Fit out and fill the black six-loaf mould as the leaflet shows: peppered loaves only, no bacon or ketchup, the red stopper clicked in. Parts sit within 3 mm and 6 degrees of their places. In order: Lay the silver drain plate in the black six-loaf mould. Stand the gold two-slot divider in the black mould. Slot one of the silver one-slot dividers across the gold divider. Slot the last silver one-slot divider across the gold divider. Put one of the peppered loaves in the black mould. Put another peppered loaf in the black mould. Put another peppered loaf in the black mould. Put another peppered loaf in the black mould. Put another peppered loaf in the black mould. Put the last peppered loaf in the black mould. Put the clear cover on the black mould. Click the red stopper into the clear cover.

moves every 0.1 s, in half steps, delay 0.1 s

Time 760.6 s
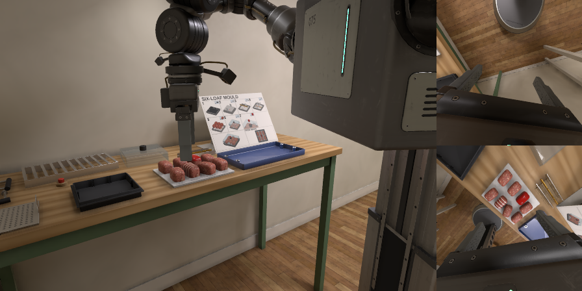C514 R467520492500600500496500600110e521428516 L482535379500600500504500400110e480433326

hold
B500500498
B500500493
B500500486
B500500478
R503500503 B500500471
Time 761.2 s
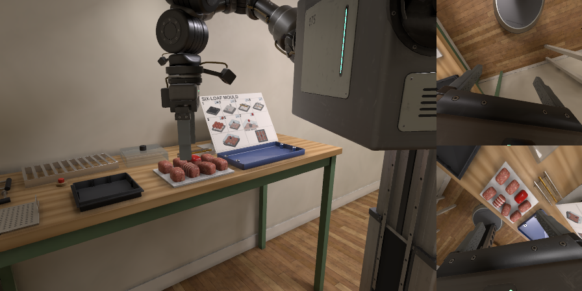C514 R470520495500600500499500600110e523428517 L482535381500600500501500400110e479433327

B500500465
B500500458
R502500501 L502500501 B500500452
B500500445
B500500441
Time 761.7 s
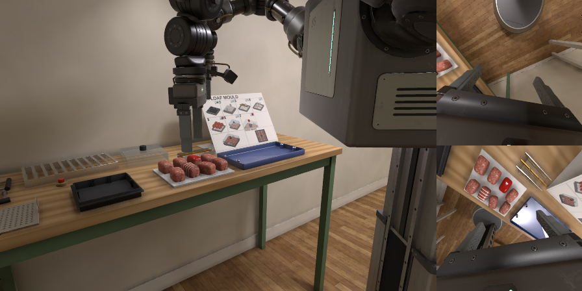C514 R489520510500600500514500599110e543429523 L483535396500600500487500401110e473433341

B500500435
B500500431
R503498500 B500500426
B500500422
R503500500 B500500419
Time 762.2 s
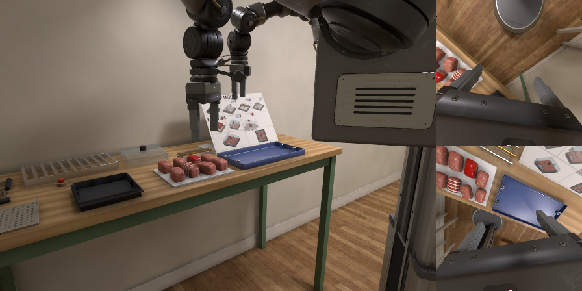C514 R524520528500600500538500593110e578429527 L490535419500600500463500407110e467433367

L502498501 B500500417
B500500415
B500500413
L501500498 B500500413
B500500411
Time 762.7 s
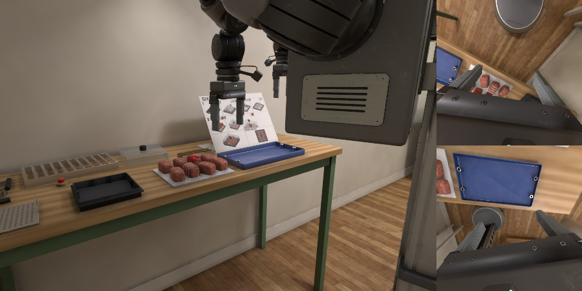C514 R572520538500600500564500577110e622429521 L506534444500600500436500423110e469433401

R501498498 B500500412
B500500414
B500500415
B500500417
B500500420
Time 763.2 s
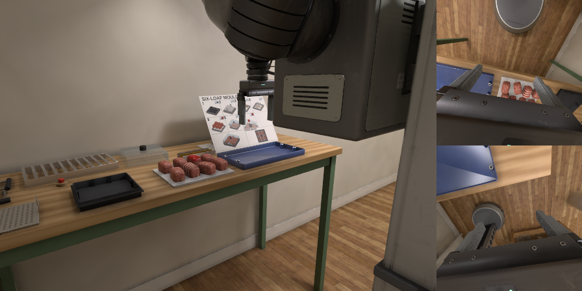C514 R626520530500600500586500551110e672429494 L533535465500600500414500449110e485433440

B500500422
B500500426
B500500431
B500500436
R497500500 B500500441
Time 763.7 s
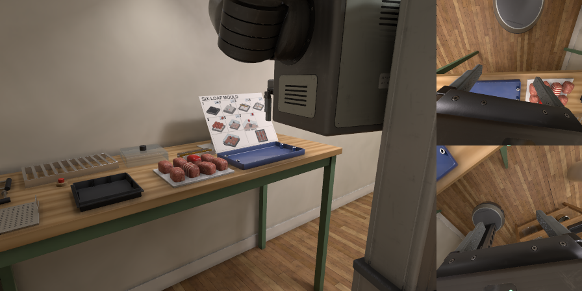C514 R664520513500600500597500526110e699429466 L557535474500600500404500474110e504433463

B500500447
R497498500 L496500499 B500500453
R497498500 B500500460
B500500466
B500500473
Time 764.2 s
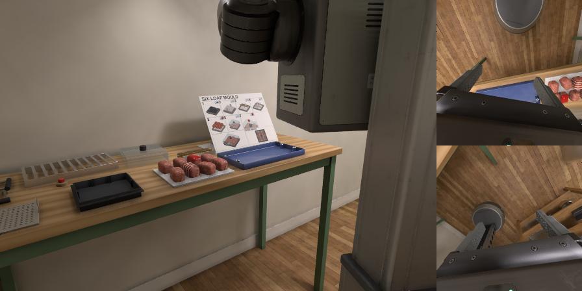C514 R683520498500600500599500511110e710429448 L571535476500600500401500489110e517433472

R497500500 B500500479
B500500486
R496500502 L497500500
B505500499
B516500500
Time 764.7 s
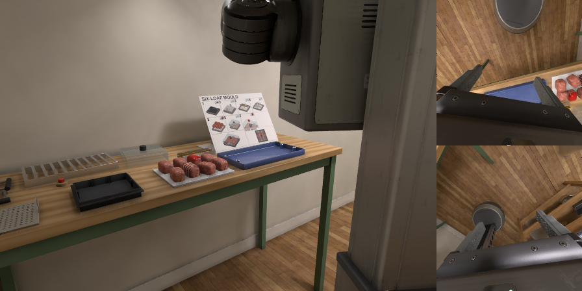C514 R689520492500600500600500506110e714429440 L577534476500600500400500494110e523433476

B530500500
B543500500
B554500500
B560500500
B565500500
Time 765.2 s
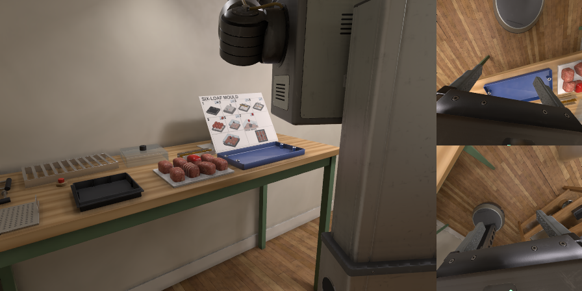C514 R688520512500600500600500505110e713429456 L576535496500600500400500494110e522433493

B565500500
B562500499
B555500499
B546500500
B536500500
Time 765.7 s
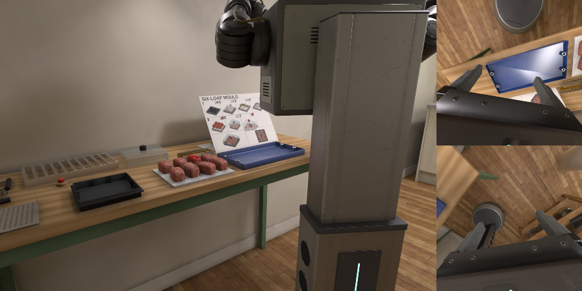C514 R686521545500600500600500505110e711428489 L574535529500600500400500494110e520433526

B523500500
B510500501
B501500508
B499500521
R498496496 B499500536
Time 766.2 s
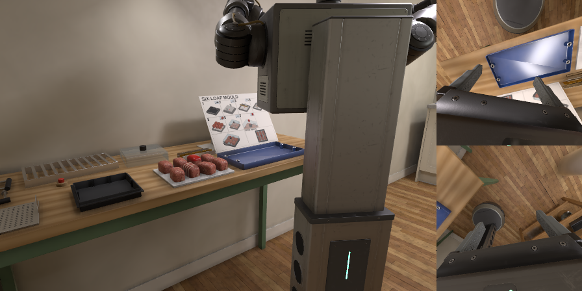C514 R685520554500600500600500507110e710428500 L572535536500600500400500493110e519433536

R495500506 L495500503 B500500548
B500500559
R493500505 B501500568
L497500497 B500500574
B500500576
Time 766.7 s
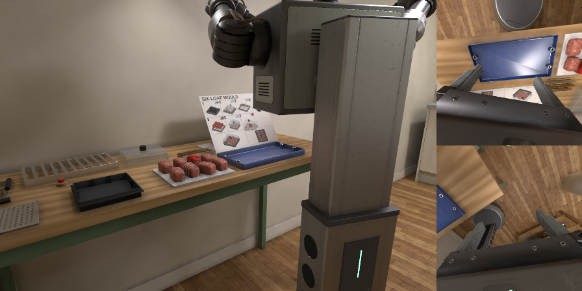C514 R659521574500600500596500527110e696428524 L552535534500600500404500473110e502433524

B500500577
B500500574
B500500569
B500500562
B500500551
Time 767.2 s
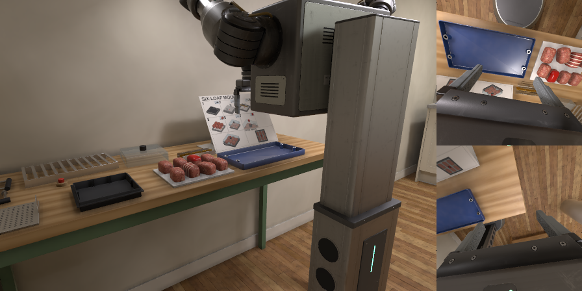C514 R620520591500600500586500551110e669428553 L528535524500600500414500448110e482433501

B500500539
R504500498 B500500526
R506500499 L504500501
R507500501 L505500504
hold
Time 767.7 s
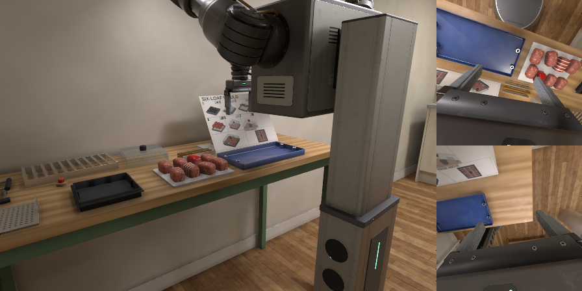C514 R604520595500600500580500560110e654428564 L520535518500600500420500440110e475433489

hold
R498500499
hold
hold
hold
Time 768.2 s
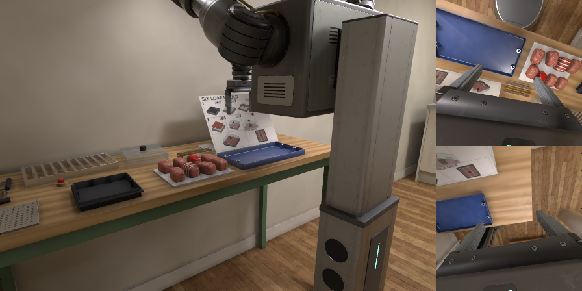C514 R605520595500600500580500560110e655428564 L520535519500600500420500440110e475433489

hold
L499500502
L488498506502496501500
L468496518504486501500
L441492532506476502500e466508485
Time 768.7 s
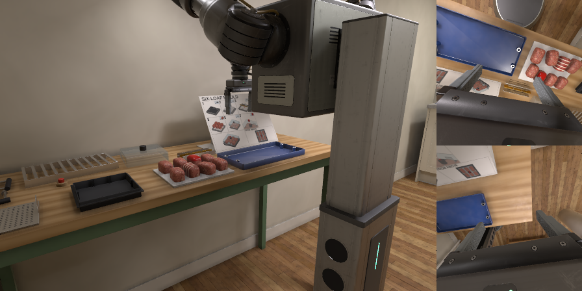C514 R605520595500600500580500560110e655428564 L519534520499600501421500438110e475433489

L411490544507466503500e449514480
L379488549509454508500e437518473
L345488543509444508500e428520462
L313490529510434510500e416526451
L283496505506426512500e411532441
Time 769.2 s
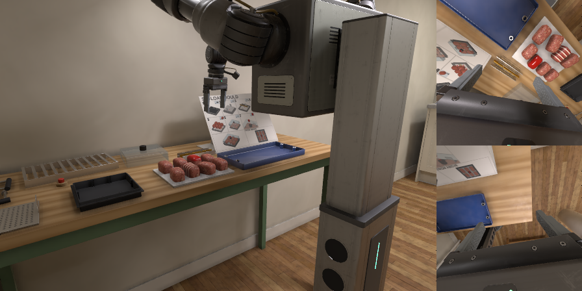C514 R605520595500600500580500560110e655428564 L489531531493600506450502413110e462436483

L259502471502420514500e407538431
L251510433498414512500e406544419
L268524406501406506500e406552406
L305542398507404495500
L338556395513402487500
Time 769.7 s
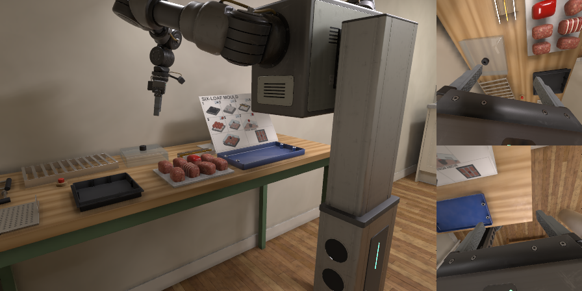C514 R605520595500600500580500560110e655429564 L430535518484599498524502403110e438447464

L356562389514400486500
L361568370513398487500
L368568351512400489500
L378568336508402491500
L393564327505408494500
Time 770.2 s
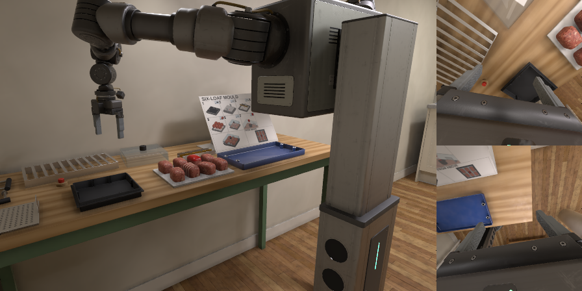C514 R605520595500600500580500560110e655429564 L394551485498600501591502458110e421463434

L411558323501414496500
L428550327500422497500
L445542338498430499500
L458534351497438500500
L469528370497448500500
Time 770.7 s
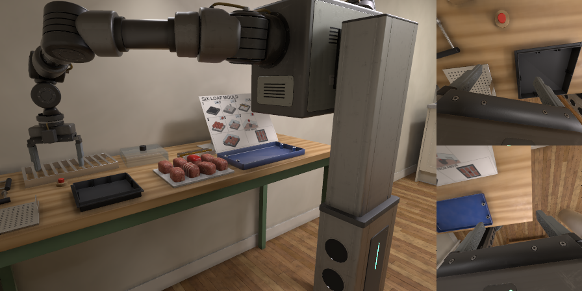C514 R605520595500600500580500560110e655429564 L374565441501600501596499528110e418475406

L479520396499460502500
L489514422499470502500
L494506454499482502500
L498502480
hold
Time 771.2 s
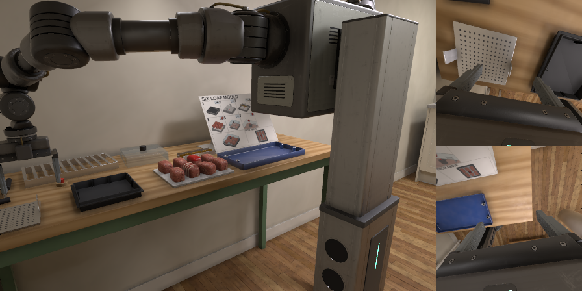C514 R605520594500600500580500560110e655429564 L370569419500600501584500554110e420478392

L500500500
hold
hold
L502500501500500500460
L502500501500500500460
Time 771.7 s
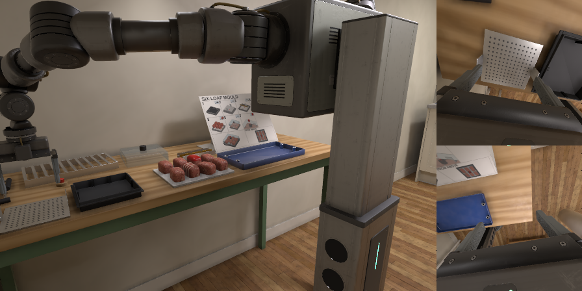C514 R605520594500600500580500560110e654429564 L370569419500600500584500554110e420478392

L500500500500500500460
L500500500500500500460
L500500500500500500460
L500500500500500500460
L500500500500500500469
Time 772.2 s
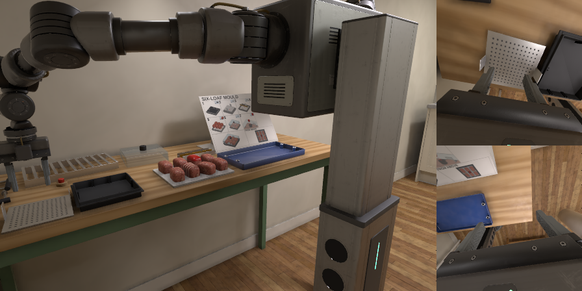C514 R605520595500600500580500560110e654429564 L370569419500600500584500554054e420478392

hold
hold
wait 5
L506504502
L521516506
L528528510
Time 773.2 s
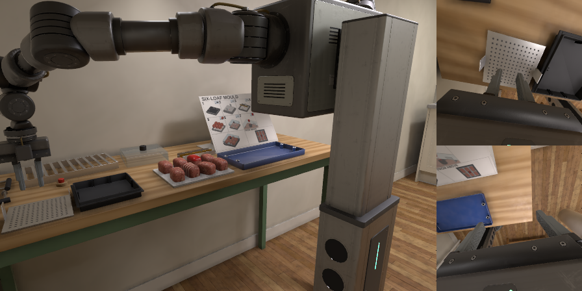C514 R605520595500600500580500560110e654429564 L370569420500600500584500554030e420479392

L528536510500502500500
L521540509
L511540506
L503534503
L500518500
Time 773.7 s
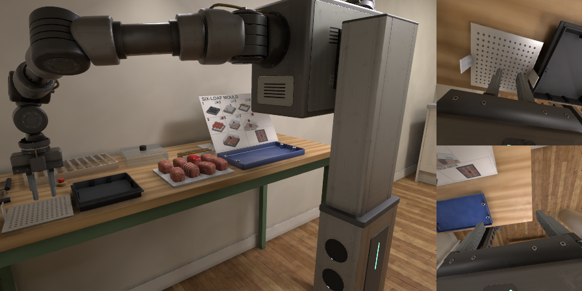C514 R605520595500600500580500560110e655429564 L376579422500600500584500554030e421482390

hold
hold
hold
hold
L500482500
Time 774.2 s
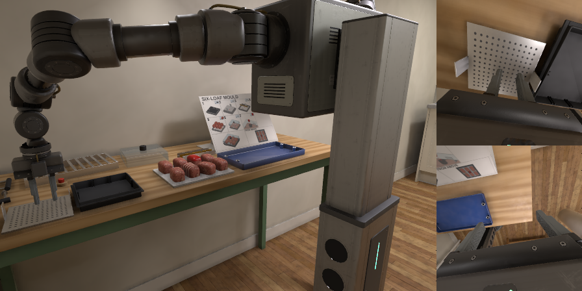C514 R605520594500600500580500560110e655429564 L376581422500600500584500554030e421483391

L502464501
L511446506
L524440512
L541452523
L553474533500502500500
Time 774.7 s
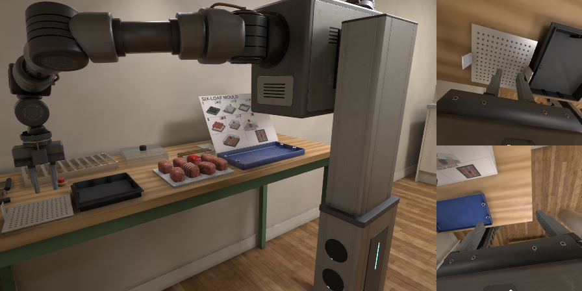C514 R605520595500600500580500560110e654429564 L378571423500600500584500553030e422479387

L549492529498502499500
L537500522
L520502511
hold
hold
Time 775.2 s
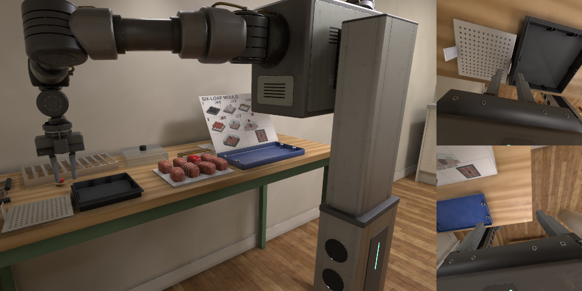C514 R605520595500600500580500560110e654429564 L388568429500600499585500553030e423478384

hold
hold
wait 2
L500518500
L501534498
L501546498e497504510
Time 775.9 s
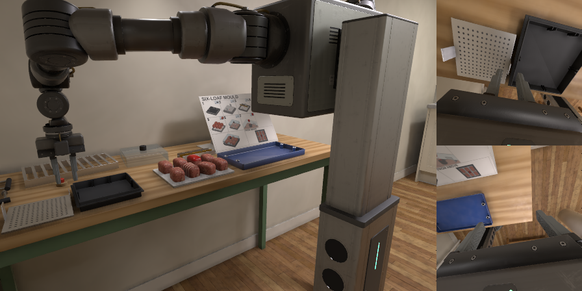C514 R605520595500600500580500560110e654429564 L389570429500600500585500553030e422479384

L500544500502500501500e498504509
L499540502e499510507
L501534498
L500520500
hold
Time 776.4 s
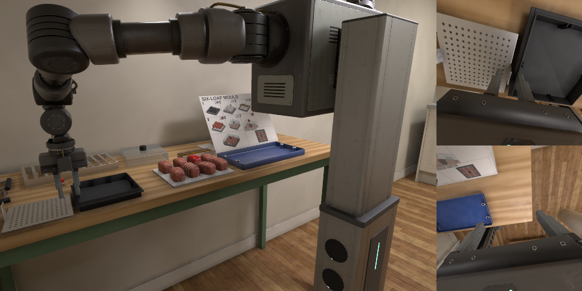C514 R605520595500600500580500560110e654428564 L389580429500600500585500553030e422481387

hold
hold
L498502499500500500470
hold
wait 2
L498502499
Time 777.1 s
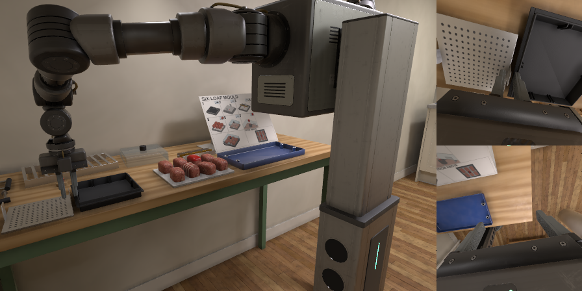C514 R605520595500600500580500560110e655428564 L389580429500600500585500553011e422481387

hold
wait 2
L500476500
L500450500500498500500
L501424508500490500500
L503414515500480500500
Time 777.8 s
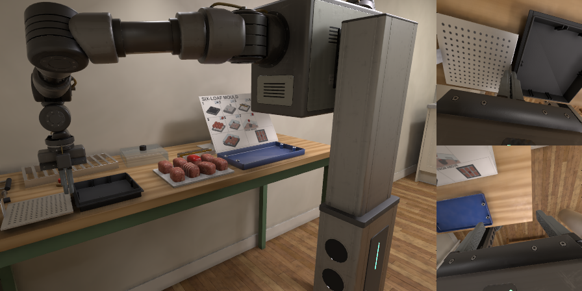C514 R605520595500600500580500560110e654428564 L388576429500600501585500553002e422480385

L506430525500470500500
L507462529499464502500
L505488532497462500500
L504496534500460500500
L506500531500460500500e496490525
